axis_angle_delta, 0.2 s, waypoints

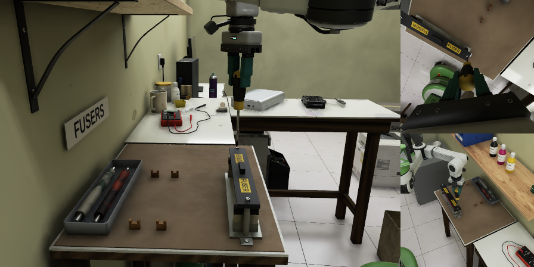R 658 17 264, 0 0 -100, 69 -72 0, 31. Base. Camera 698 876 398, 7 -95 -31, -100 -7 0

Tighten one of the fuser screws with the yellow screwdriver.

position: -0.1 -0.1 0.0; rotation: 0.00 0.00 1.00 29.8; gripper: 2.1
base: 0.0 0.0 0.0
